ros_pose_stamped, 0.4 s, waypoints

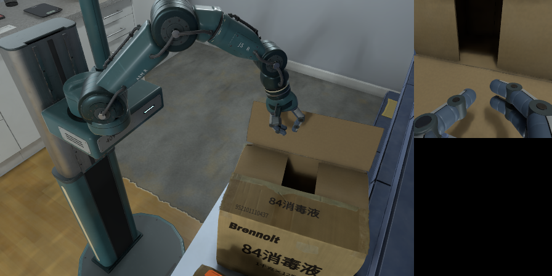R 540 250 434, 31 20 -93, -89 -28 -36, 13, tips 0 -14 122, 10 14 123, -10 13 123. Camera 701 -408 984, -40 62 -68, 84 55 0
pose: {position: {x: 0.5402, y: 0.2496, z: 0.4341}, orientation: {x: -0.797, y: 0.575, z: -0.066, w: 0.176}}
gripper: {position: 0.0134}
thumb: {thumb_x: 0.0000, thumb_y: -0.0143, thumb_z: 0.1222}
index: {index_x: 0.0097, index_y: 0.0137, index_z: 0.1231}
middle: {middle_x: -0.0097, middle_y: 0.0133, middle_z: 0.1231}

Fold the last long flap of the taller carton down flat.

pose: {position: {x: 0.5195, y: 0.3386, z: 0.4734}, orientation: {x: -0.841, y: 0.506, z: -0.055, w: 0.186}}
gripper: {position: 0.0140}
thumb: {thumb_x: 0.0000, thumb_y: -0.0151, thumb_z: 0.1222}
index: {index_x: 0.0097, index_y: 0.0135, index_z: 0.1232}
middle: {middle_x: -0.0097, middle_y: 0.0136, middle_z: 0.1232}
